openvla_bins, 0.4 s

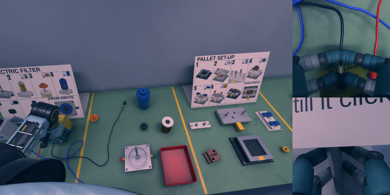R 732 400 136, 98 18 -12, -19 98 -11, 0, tips 18 -8 130, 19 4 131, -19 7 131, -19 -5 131. L -439 207 634, -29 69 67, -95 -13 -28, 0, tips 19 4 110, 19 -7 110, -19 -11 108, -19 11 107. Base. Camera 664, 0 -62 -78

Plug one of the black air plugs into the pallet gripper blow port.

128 127 128 128 128 128 0 128 128 128 128 128 128 128 128 128 128 128 128 128 129 128 128 128 128 0 128 128 128 128 128 128 128 128 128 128 128 128 128 128 128
